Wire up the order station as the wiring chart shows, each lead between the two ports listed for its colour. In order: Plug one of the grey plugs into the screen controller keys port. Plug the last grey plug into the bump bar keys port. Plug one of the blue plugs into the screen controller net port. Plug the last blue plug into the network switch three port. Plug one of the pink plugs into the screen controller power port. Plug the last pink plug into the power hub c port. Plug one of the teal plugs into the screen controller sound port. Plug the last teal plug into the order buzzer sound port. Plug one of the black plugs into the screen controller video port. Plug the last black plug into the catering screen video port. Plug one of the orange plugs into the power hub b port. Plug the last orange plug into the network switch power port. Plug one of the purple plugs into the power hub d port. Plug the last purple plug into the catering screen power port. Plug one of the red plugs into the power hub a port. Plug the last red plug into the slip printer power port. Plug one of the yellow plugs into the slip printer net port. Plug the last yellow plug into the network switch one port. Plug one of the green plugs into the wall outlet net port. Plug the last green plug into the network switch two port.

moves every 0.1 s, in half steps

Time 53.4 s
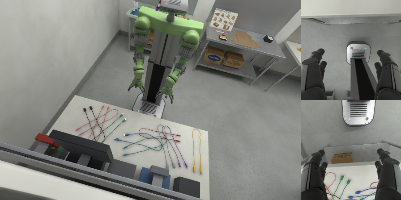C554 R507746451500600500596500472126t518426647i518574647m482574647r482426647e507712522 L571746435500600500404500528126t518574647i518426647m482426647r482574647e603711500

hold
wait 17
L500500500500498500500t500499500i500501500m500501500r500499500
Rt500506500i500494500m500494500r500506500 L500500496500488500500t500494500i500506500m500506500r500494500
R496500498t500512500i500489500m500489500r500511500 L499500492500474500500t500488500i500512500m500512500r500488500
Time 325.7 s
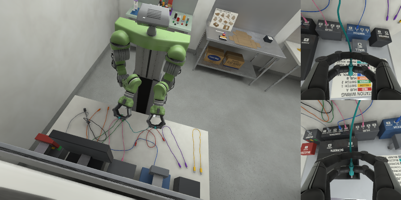C554 R482700354472564429593500464000t518496629i518506630m482511629r482490629e479713450 L537699341493564424600500491000t518506630i518496630m482490629r482511629e554729417

B500491500
B500492500
B500494500
B500495500
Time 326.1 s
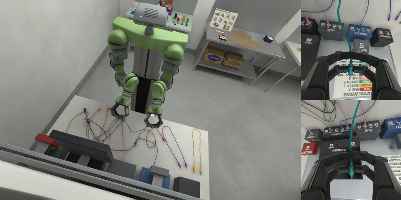C554 R479700355472564428593500464000t518496629i518506630m482511629r482490629e476713451 L534699342493564424600499491000t518506630i518496631m482490629r482511629e551729418

B500496500
hold
B500495500
B500485500
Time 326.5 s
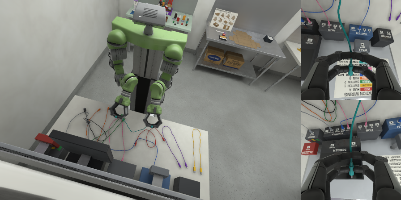C554 R477700356472564429593500464000t518496629i518506630m482511629r482490629e474713451 L533699342493564424600500491000t518506630i518496631m482490629r482511629e549729419

B500469501
B500458501
R483500508 B500453500
B500458499
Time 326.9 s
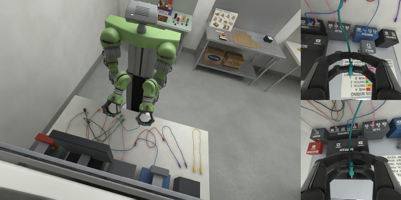C554 R462700359472564429593500464000t518496629i518506630m482511629r482490629e459714455 L518699346493564424600499491000t518506630i518496631m482490629r482511629e534729422

R504498502 B500470500
B500487501
hold
hold
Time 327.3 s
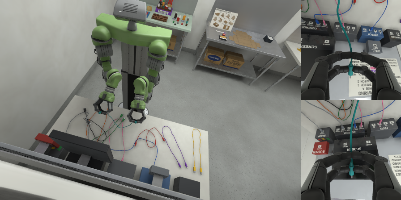C554 R454700361473564428593500464000t518496629i518506630m482511629r482490629e452713456 L509699348494564424600499491000t518506630i518496631m482490629r482511629e527729424

B500501500
B500498499
B500496499
B500495500
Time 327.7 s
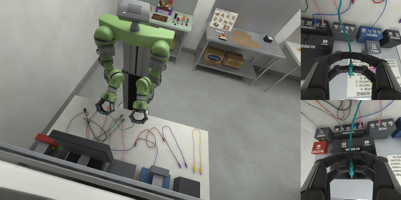C554 R454699361472564428593500464000t518496629i518506630m482511629r482490629e451713457 L510699348493564424600500491000t518506630i518496631m482490629r482511629e526729424

B500495500
B500495500
B500495500
B500494501
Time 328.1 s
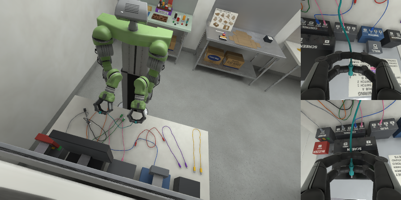C554 R453700361472564428593500464000t518496629i518506630m482511629r482490629e449713457 L508699348493564424600500491000t518506630i518496631m482490629r482511629e524729425

L498498504 B500493500
B500493500
B499493500
B499492500
